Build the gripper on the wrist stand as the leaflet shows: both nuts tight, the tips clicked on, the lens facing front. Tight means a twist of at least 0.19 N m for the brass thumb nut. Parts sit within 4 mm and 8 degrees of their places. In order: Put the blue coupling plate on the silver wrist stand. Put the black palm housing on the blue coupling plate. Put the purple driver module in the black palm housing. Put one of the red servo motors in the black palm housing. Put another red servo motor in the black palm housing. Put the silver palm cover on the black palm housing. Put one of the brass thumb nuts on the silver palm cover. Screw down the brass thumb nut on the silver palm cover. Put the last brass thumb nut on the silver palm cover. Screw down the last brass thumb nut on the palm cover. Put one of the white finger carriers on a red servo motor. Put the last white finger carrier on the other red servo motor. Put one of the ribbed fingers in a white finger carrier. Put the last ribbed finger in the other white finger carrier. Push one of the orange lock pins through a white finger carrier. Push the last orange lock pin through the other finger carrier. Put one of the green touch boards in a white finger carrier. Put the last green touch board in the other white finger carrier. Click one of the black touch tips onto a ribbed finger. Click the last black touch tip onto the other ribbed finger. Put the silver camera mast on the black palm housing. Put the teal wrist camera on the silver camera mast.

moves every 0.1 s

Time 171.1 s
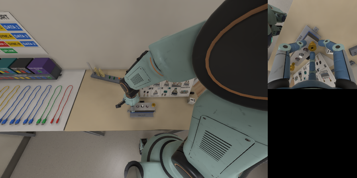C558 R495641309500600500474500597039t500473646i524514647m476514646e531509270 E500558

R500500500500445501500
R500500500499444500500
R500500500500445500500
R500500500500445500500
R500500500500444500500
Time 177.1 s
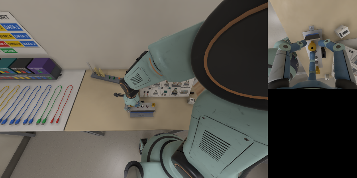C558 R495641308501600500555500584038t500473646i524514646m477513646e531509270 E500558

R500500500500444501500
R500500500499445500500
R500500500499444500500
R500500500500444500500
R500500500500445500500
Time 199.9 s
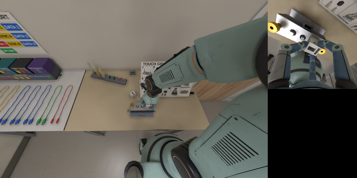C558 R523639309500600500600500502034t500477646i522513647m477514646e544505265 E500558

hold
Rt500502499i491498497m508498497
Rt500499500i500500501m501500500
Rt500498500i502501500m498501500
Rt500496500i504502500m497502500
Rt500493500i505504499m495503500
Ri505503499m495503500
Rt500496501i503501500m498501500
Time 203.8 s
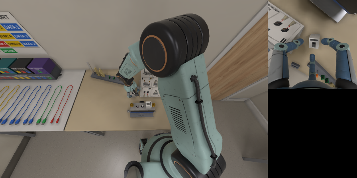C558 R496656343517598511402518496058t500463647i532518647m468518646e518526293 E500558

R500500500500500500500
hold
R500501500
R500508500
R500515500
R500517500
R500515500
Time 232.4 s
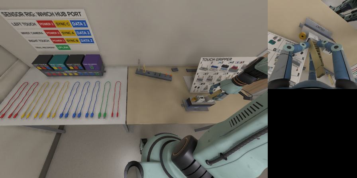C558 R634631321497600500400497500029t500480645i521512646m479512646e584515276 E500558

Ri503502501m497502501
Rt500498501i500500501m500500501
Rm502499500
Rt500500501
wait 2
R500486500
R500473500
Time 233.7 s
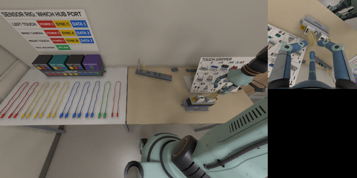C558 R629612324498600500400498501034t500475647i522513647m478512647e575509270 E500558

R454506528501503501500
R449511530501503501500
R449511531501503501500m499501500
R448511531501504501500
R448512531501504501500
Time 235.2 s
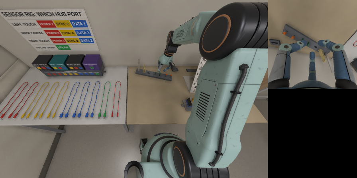C558 R550629381496600506402495519038t500473647i523513647m476513647e552524301 E500558

R460512545502503501500
R460512545502503501500
R463511541502503501500
R466510537502503501500m499501500
R474508529502502501500
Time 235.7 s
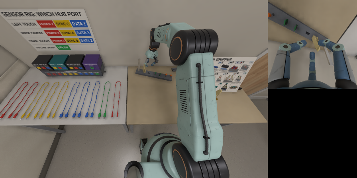C558 R529635403495600508403494524039t500473647i524513647m476513647e542543317 E500558

R482506521
R491503511501501501500
hold
hold
R500500500
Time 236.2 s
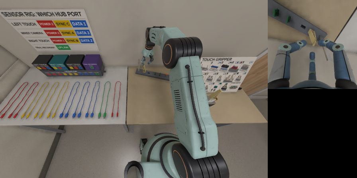C558 R524636408495599509404493525040t500473647i524513647m475514647e540549320 E500558

R500502501
R500509501
R501517501
R500521500
R500521500
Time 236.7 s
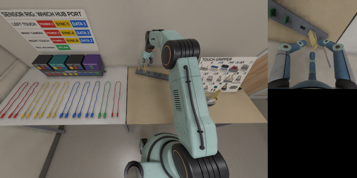C558 R524642409494599509404492525040t500473647i524513647m475514647e540552322 E500558

R500520500
R500520500
R500520500
R500520500
R500519500
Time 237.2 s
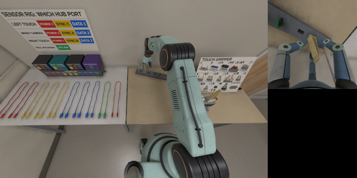C558 R524654409494599509404492525040t500473647i524513647m475514647e540557324 E500558

R500517500
R500511500
hold
hold
Rt500506500i495497500m504498500
hold
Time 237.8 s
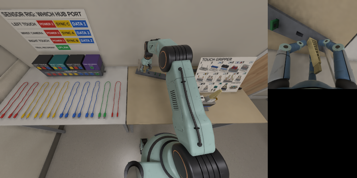C558 R524658409494599509404492525038t500474647i523513647m476514647e539559325 E500558

Rt500506500i495497500m504497500
Rt500506500i494497500m505497500
Rt500506500i494497500
Rt500506500i494497500m505498500
Rt500506500i499499499m501500500
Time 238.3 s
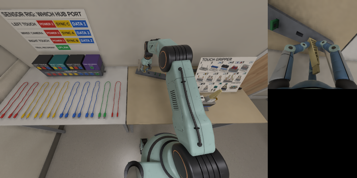C558 R524658409494599509404492525022t500483647i516509648m481511647e539559325 E500558

Rt500503498i494497497m504498498
Rt500507496i488493494m511494495
Rt500511494i482490490m517490491
Rt500510495i484492492m516491492
Rt500506497i487497494m513495494
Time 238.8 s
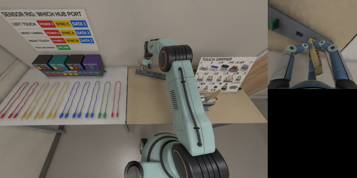C558 R524658409495599509404492525015t500488645i514506646m483507646e539559325 E500558

hold
hold
R500498500m513497494
R500495500
R500492500
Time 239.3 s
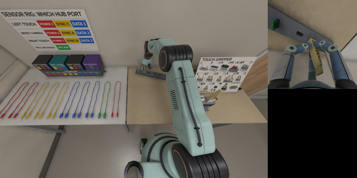C558 R524657409495599509404492525015t500488645i514507646m483508646e539559325 E500558

R500489500
R500486500
R500485500
R500490500t500503499i486496494m513498495
hold
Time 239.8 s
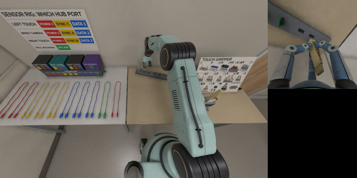C558 R524651409495599509404492525014t500489645i514507646m484507646e540555323 E500558

Ri486496493
hold
R500498500500501500500t500503498
R500486500500507500500
R500471500500514500500m514498494
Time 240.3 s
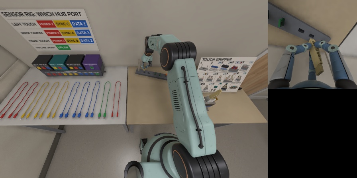C558 R524648409495599509405492529014t500489645i514507646m484508646e540554323 E500558

R500457500501520500500
R500448499501525500500i485496493m515498494
R504442495501530501500t500504498i483496491m516497492
R509443490501534501500t500506497i481495490m518496491
R520452479502536501500m519495491
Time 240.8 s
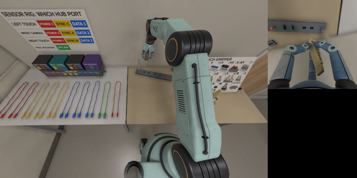C558 R526621407499599513431490571014t500489644i514507646m484508645e540540314 E500558

R531465468502537502500m517496492
R539480460503536503500
R543492456503533502500t500505498m518496492
R544498455502531502500
R544499455502530503500i481496490
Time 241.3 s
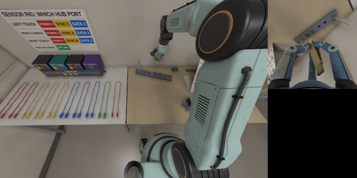C558 R547611386504598518488483598013t500490644i514507646m484508646e549518294 E500558

R544500455503530503500
R544500454503530503500t500504498m518496491
R543500455503529503500
R543500456503529503500
R544500455504530503500
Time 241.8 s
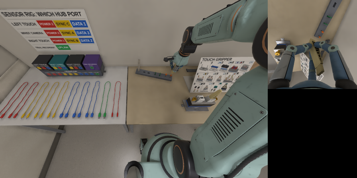C558 R571611362508597521543477587013t500490644i514507646m484508646e555507273 E500558

R543500456504529503500t500503498
R543500455505529504500
R543500456505528504500i481496490m519497491
R544500456505529504500t500503499
R544500456505529504500i480496490
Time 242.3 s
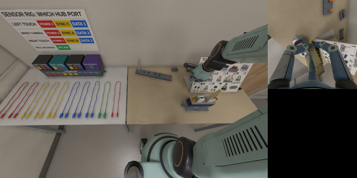C558 R595611338513596526584476549013t500490644i514507646m484509646e556502256 E500558

R544499455505529505500
R542501458506528505500
R531512469505526504500t500502499
R519523481504522504500
R509526492503514502500i480497490
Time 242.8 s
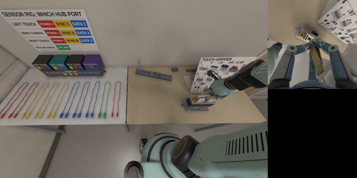C558 R614616319516594529598483501013t500490645i514507646m484509646e557502252 E500558

R504523498501507500500t500501500i482498492m516497493
R501513499t500501499i481497490m518497491
R500505500500500500500t500499500i485498493m513498494
hold
hold
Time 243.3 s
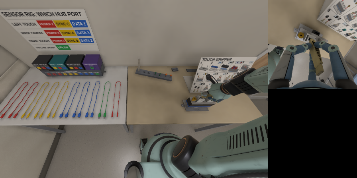C558 R615622318518594529598483494014t500489645i514507646m484509646e560502255 E500558

R500502500499501499500m514498494
R499505500t500505497i489494494m511494495
R499506500
R500505500500501500500t500504498i488495494m511495495
hold
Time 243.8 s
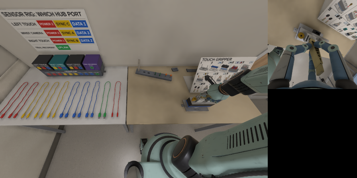C558 R615624318519594528598482493013t500489644i514506646m483507646e561503257 E500558

R499501499m511497495
R498500498
R497500498i488497494
R498500500498500501500m512497495
R500500501495500503500
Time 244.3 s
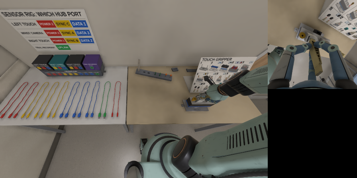C558 R614624317519595527598483493013t500489644i514506646m483507646e561503257 E500558

R502500503492500505500
R503500505490500506500i488497495
R504500506490500506500
R504500506490500506500
R504501506490500506500
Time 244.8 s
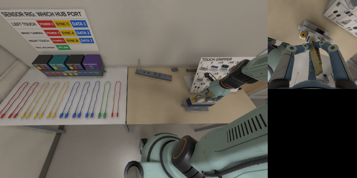C558 R615625319509599510600492495013t500489644i514506646m484508646e566505264 E500558

R504502506491500505500i487498494m512497495
R503503505495500503500
R502503503
hold
hold
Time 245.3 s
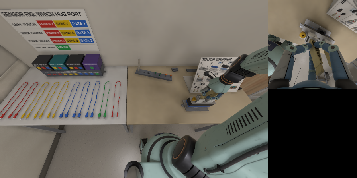C558 R616626321504600502600496496013t500490644i514506646m483508646e570508269 E500558

Rt500503499
Rm513498495
R500501500
R500505500
R500509500m513497494
R501510500i486498494
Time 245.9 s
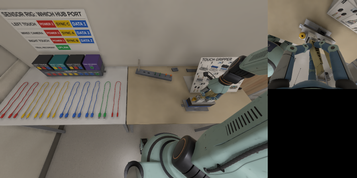C558 R616628321504600502600496496013t500490644i514506646m484509646e571508270 E500558

R501508500
R500504500t500502499
Rt500503498i485497493m514497494
Rt500504498i484497492m515496493
Rt500506497i482496491m517495492
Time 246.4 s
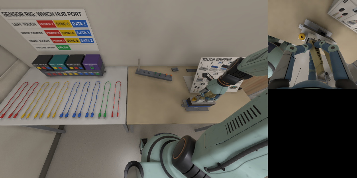C558 R616630321504600502600496496013t500490644i513506646m484508645e572509271 E500558

Rt500505498i487496494m513496494
Rt500501499i495499498m505499498
Rt500498500i501501500m499501500
Rt500496500i503502500m497502500
Rt500495500i504503500m496503500
Rt500489502i507505501m493505501
